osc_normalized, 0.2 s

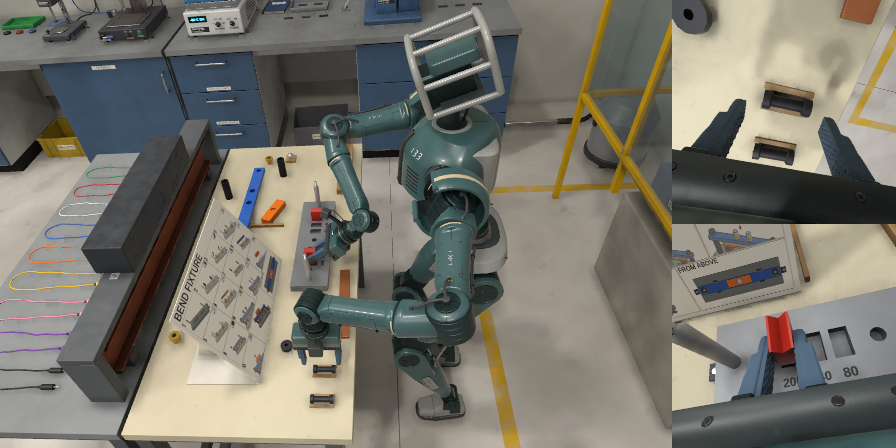R 422 108 63, 78 -1 -62, 0 -100 1, 20. L 369 458 57, 0 0 -100, -100 0 0, 74. Base. Camera 204 1107 1099, 10 -73 -67, -99 -6 -9

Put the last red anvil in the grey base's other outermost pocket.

[-0.006, 0.000, -0.041, 0.000, 0.000, 0.000, 1.00, 0.000, 0.000, 0.000, 0.000, 0.000, 0.000, -0.35, 0.000, 0.000, 0.000]
